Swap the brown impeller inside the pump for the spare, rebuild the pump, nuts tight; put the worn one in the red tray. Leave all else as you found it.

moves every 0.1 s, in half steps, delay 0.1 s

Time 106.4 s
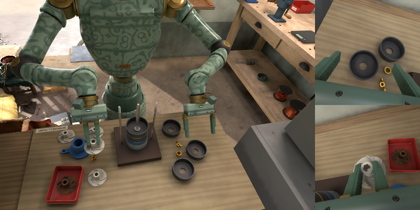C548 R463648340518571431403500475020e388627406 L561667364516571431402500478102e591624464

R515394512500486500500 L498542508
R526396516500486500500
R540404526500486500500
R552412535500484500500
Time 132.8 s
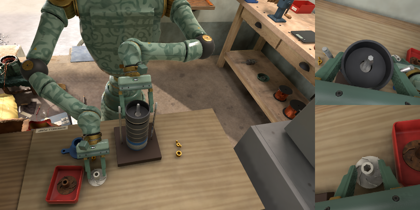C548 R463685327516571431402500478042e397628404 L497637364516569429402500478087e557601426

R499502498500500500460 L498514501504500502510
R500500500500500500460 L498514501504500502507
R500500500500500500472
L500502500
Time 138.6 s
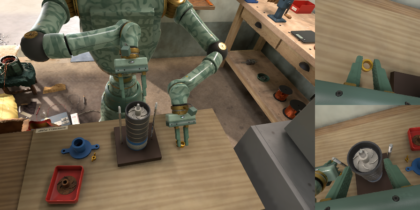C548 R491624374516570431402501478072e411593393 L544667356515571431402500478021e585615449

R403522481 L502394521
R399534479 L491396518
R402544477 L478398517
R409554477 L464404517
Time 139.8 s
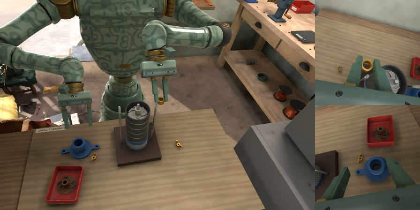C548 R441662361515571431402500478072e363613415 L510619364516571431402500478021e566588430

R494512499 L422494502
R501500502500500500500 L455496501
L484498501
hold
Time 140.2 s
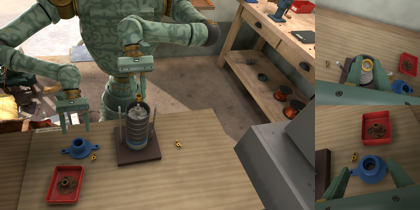C548 R440665361516571431402500478072e362614416 L497617364516571431403500478021e557586426

hold
hold
hold
R502522492 L502518499
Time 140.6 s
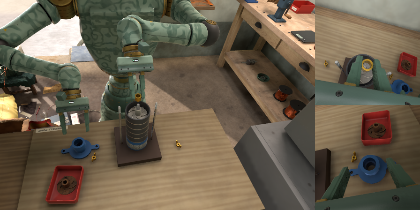C548 R440665361516571431402500478072e362614416 L497617364516571431402500478021e557586426

R502544482 L502536496
R501556477 L502544496
R505552479 L502540499
R504540485 L499536503
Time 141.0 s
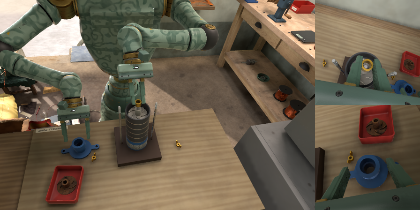C548 R441676356516571431402500478072e365618415 L497626364516571431402500478021e557591426

R503528491 L498528501
R501514494 L500516500
hold
hold
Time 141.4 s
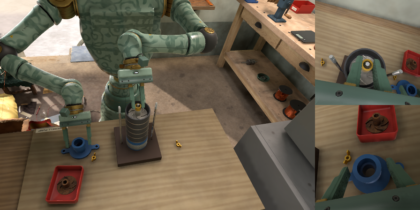C548 R441679355516571431402500478072e367620415 L497629364516570430402500478021e558594426

hold
R500500500500500500460 L498506501502500499521
R500500500500500500460
R500500500500500500460
R500498500500500500490
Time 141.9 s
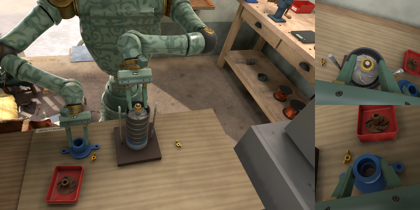C548 R441680355516571431402500478049e367620415 L497630364516570431402500478042e557594426

R500484500500500500490 L499486513
R500460500500500500490 L494468531
R499430498 L495452547
R498408501 L499448556501500502500
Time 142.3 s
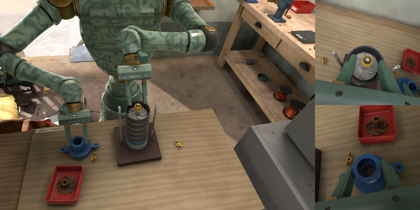C548 R441675355516571432402500478050e366619414 L496626368516570431402500478042e558592426

R496398501 L519458553507498503494
R496392498 L549474544511494502500
R499388498 L578494537518490505500
R503388501e493450490 L596512531524488508500
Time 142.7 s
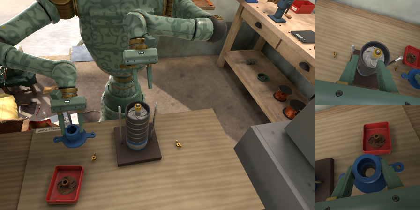C548 R440651354515571432402500478050e362608413 L505618378516576437403500475036e567582431

R509388503e498448487 L602532525529488507500
R517388508 L598552516532486508500
R529394511 L585568505531484510500
R542398515 L573582494531486513500
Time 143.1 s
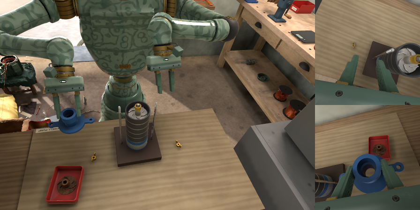C548 R443629356515571432402500478050e365598409 L526629382516589457406500465036e581588440

R555406521 L560590486528486513500
R568418526 L550596481527486511500
R580432533499498498500 L538598477525488512500
R587446535 L530598473523488513500
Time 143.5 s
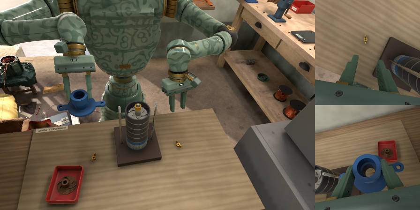C548 R455614360515571432402500478050e373590403 L536647378512596475410500457036e583597442

R593460538 L525600469522488511500
R596474541 L521600467519490511500
R597484543 L514596467518490512500
R598492542 L509588467517492510500
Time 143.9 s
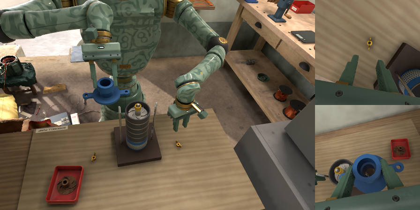C548 R478608369516571432403500478050e398578395 L542672371503600495414500449036e574611438

R592498539 L506562477510494508500
R581504537 L500528490
R558502528
R527498515
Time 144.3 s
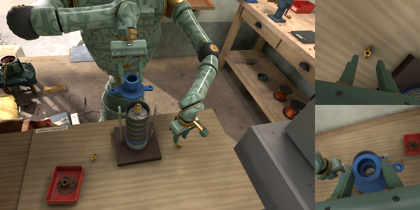C548 R495609376516571431403500478050e416574395 L542680368500600500416500446036e569615435

L497498499499500498500
L497498499
hold
hold
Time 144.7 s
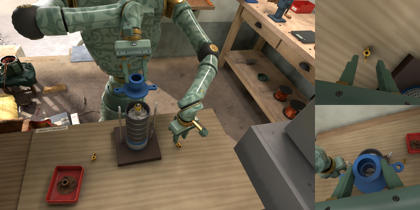C548 R495609376516571431403500477050e417574395 L542680368500600500416500447036e569615435

hold
R499496503
L501496502
hold
hold
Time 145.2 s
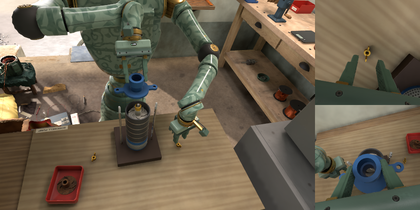C548 R496609376516571431403500477050e417574395 L543680368500600500416500446036e569614435

hold
R504494478 L498500501
R510494454
R512498446
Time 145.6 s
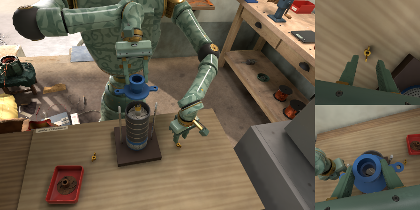C548 R497609371516571431403500477050e417576395 L542680368500600500416500446036e569615435

R510502454497500499500
R506512474
R502522492
R500530500
